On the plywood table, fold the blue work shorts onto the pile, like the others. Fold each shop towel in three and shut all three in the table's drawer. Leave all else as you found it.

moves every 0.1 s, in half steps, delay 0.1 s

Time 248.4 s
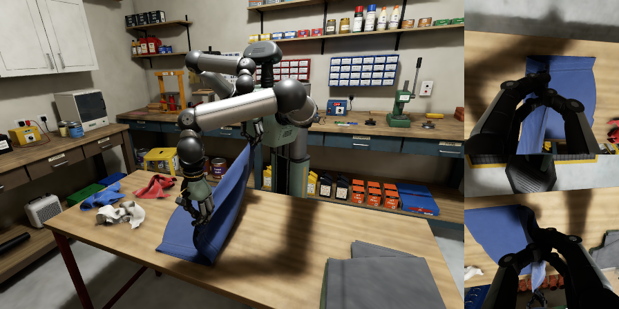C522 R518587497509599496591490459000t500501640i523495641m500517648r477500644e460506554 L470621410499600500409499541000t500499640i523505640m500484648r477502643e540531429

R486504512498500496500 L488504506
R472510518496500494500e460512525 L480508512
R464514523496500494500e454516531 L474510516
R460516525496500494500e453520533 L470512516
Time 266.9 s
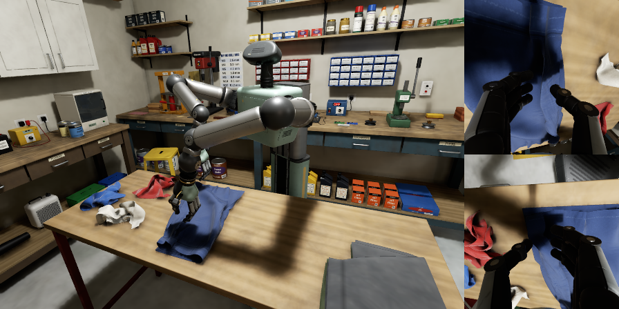C522 R451639525485599507591517462029t500475645i523523646m500523647r477523646e428531576 L447642447475596510408473529029t500524645i523477647m500477646r477478647e532543428

R512534506508504522500e539502421 L494528504502504510500
R508526506506504516500t500500499e537498437 L496520506500502508500
R506518506504502512500e529498454 L498514506500502506500
R502510504e516500476 L498506506
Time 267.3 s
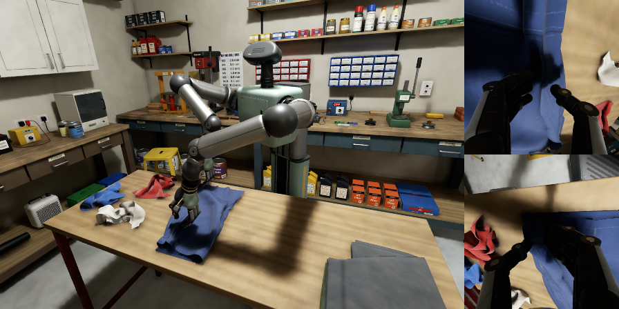C522 R453646526470594514586533461029t500476645i523523646m500523647r477523646e437530559 L445648448468594511411467531029t500524645i523477647m500477646r477478647e534548426

hold
hold
hold
hold
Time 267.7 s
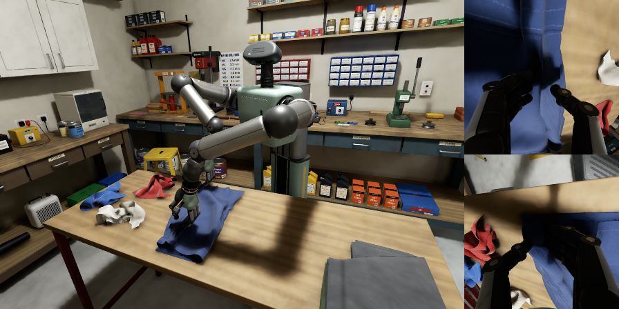C522 R453647526469594514586534461029t500475645i523523646m500523647r477523646e439530556 L445648448468594512412466532029t500524645i523477647m500477646r477478647e534549426

R502506504 L500504500500498500500
R500516506 L500510500
R496520506 L498514502
R494518506 L494512504
